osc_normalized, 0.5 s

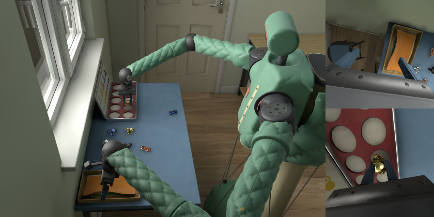R 842 -287 58, 0 -1 -100, -98 -20 0, 30. L 748 475 212, 26 5 -97, 20 -98 0, 110. Base. Camera 427 1175 1217, 10 -77 -63, -99 -14 2

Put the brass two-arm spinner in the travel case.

[-0.011, 0.000, -0.075, 0.012, 0.003, 0.000, 0.63, 0.000, 0.000, 0.000, 0.000, 0.000, 0.000, -1.00, 0.000, 0.000, 0.000]
